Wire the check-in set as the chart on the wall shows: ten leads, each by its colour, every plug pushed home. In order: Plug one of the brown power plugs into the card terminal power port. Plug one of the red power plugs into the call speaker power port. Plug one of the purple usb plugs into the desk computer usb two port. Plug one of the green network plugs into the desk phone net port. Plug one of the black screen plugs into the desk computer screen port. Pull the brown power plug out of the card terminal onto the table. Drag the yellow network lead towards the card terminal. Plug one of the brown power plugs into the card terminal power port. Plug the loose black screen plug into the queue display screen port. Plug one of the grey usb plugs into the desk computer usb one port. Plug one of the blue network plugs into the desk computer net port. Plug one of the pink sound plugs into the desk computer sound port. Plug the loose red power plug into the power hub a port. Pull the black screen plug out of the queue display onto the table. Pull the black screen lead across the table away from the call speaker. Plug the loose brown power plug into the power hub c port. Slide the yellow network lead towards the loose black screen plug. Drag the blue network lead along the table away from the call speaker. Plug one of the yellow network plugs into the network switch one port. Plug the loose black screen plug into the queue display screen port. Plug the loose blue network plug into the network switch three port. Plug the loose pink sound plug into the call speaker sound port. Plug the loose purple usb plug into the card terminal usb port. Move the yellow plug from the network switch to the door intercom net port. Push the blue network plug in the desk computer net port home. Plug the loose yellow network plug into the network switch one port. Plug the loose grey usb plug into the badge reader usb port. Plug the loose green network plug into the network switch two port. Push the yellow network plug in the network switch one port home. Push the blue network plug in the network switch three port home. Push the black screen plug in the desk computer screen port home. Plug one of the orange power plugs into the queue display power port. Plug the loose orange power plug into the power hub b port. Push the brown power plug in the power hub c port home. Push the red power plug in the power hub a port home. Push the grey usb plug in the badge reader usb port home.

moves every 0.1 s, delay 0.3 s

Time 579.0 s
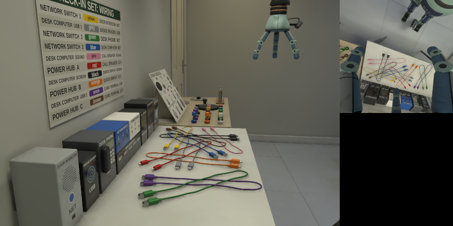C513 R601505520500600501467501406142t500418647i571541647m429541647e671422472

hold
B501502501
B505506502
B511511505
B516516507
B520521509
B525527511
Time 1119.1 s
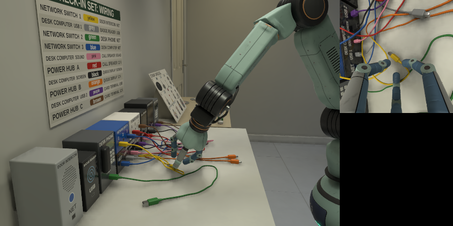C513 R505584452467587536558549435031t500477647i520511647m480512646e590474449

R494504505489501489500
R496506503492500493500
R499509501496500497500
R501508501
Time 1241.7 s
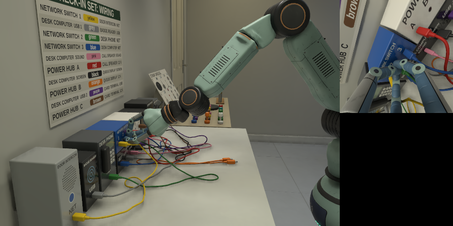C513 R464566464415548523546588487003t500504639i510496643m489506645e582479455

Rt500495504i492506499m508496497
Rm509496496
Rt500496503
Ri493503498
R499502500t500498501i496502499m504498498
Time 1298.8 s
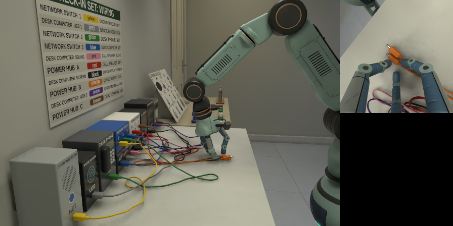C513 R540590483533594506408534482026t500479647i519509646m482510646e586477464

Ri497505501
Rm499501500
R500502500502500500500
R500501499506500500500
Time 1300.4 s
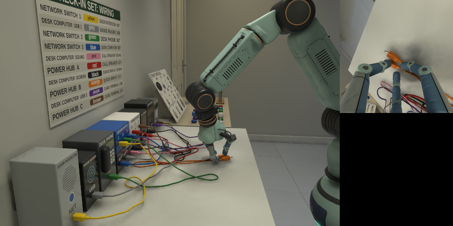C513 R541589476530588536407535493024t500479647i513512645m482511646e587476456

R501501495i510502503
R501501497i510502503
Ri510503503
Ri510503504
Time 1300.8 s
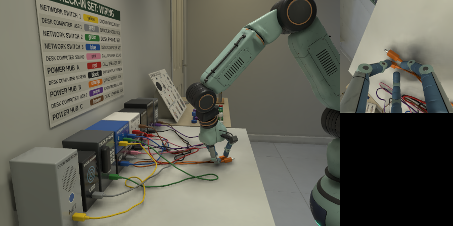C513 R541589473530588536407535493025t500479647i516511645m482511646e587476455

hold
Ri510503504
hold
hold
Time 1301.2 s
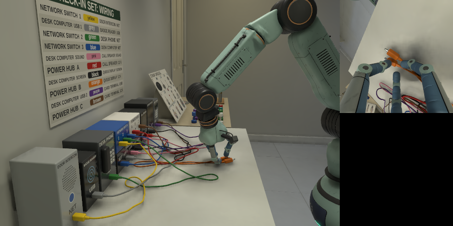C513 R541589473530588535407535493025t500479647i517510646m482511646e587476455

R501502496i511503503
R500502493500501500500
R499502490500503500500
R499502488500504500500i511505504
R498501486500504500500i510506504
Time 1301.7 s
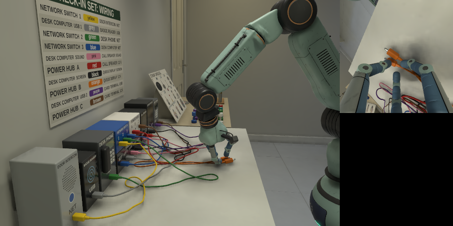C513 R541589472530589535406535493025t500479647i517509646m482511646e587476455

R497501485500504500500i510507504
R497502485500504499500
R497502486500504499500i509507503
R497502487500503500500i510507503
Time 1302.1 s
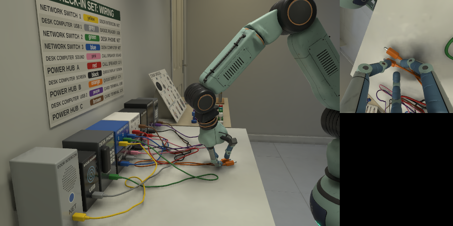C513 R540589466532589533406534500026t500479647i518509647m482511646e586477453

R497502488499503500500
R498502492i510508503
R498502495500502500500
R499502496
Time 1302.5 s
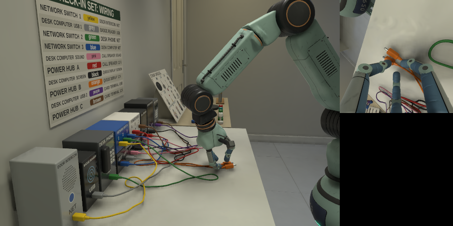C513 R539589461534589532406535504025t500479647i518509646m482511646e584478452

hold
Ri510508504
hold
hold
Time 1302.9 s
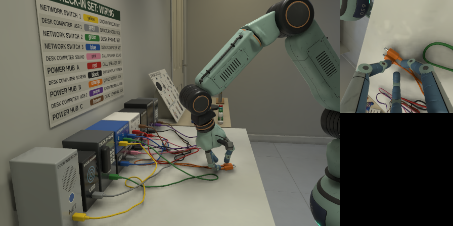C513 R539589460535589531406535506026t500479647i518510646m482511646e583478451

Ri511508504
Rt500502500i509506504m500499500
R499502498501500500500t500503499i500501500m502498499
R498503497503500500500t500507497i493496497m508495496
R498503496505500500500t500504500i497499500m504498500
R499502497505499500500t500500501i501501501m500500501
R499501497504499499500t500501500i499500500m501500500
R499502497504500499500t500504500i499500502m502499501
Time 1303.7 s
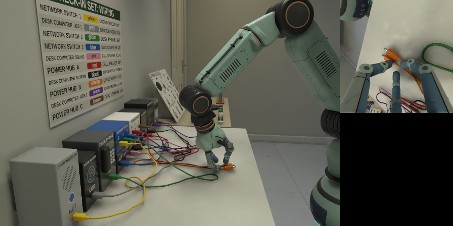C513 R538589459535588534406534507016t500484645i514507645m487508644e582479450

R499502497504500500500
R499501498504500500500t500503501i499500502m502499501
R500501499t500501500i501501501m502499500
Rt500505497i495498497m507496496
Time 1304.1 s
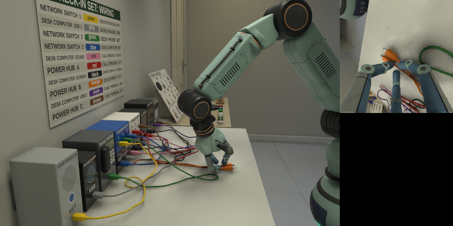C513 R538590458535585540407534509010t500487646i510505645m488507646e580480448

R500501500t500503499i499500500m503498499
Rt500506498i494497497m508495496
Rt500509496i489494494m511493493
Rt500498501i503502502m498501501
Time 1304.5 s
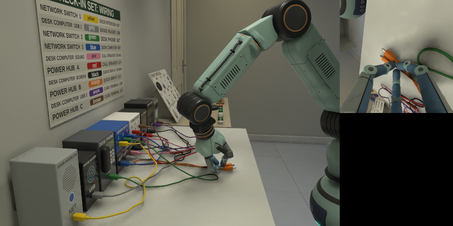C513 R538590457535584542407535509003t500491645i507504644m492505645e579481448

Rm497502502
hold
Ri503502502
Rt500499501
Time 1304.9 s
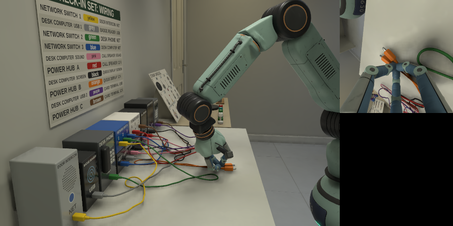C513 R538590457535584542407535509001t500491645i507504645m492504645e579481448

Ri503502503
Rt500498501i505503503m498501501
R501497501496501499500t500498500i506503503
R502494502491502498500i506504502
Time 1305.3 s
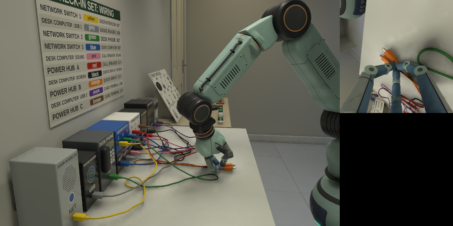C513 R538590457535584542407535509005t500489647i508504645m491505646e579481448

R502493503487503497500i506503502
R501494504485504496500i503502501
R501496504483504495500i499499499
R500498503483504495500i497498499
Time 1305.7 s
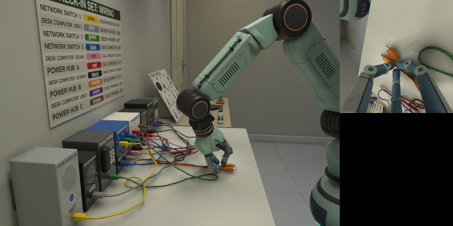C513 R538588458538586533408537508011t500487647i512507648m489506647e581479451

R499500502485504496500
R499501502487503497500
R500501502492502498500
hold
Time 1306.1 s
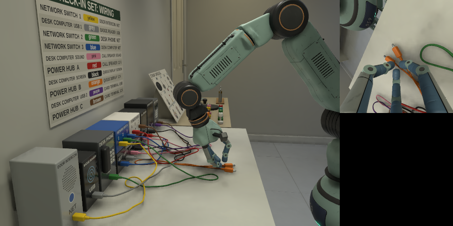C513 R539587458545589509411545503010t500487647i512507647m489506647e580480456

hold
R501503499
R503507498
R503507499
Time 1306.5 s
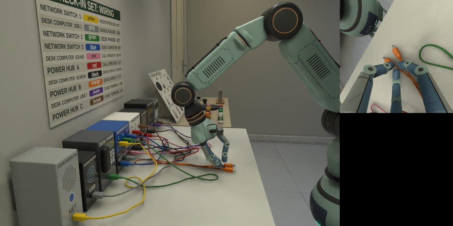C513 R539587459547588499412547501010t500487647i511506647m489506647e580481457

R502506500
R501505500
Rt500497500i504503500m497502500
R501503500m496503500
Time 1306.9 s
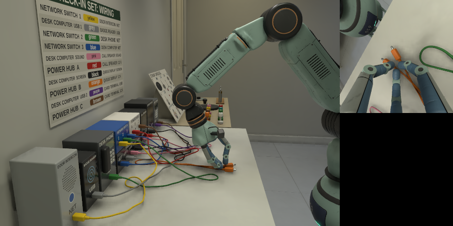C513 R539589458547588500412547501009t500487647i510506647m489506647e579481457

R501503501t500495500i508505501m494505500
R502502502t500495500i509506502m493505501
R502501502t500493500i511507502m490507502
R502501502i511507503m491507502
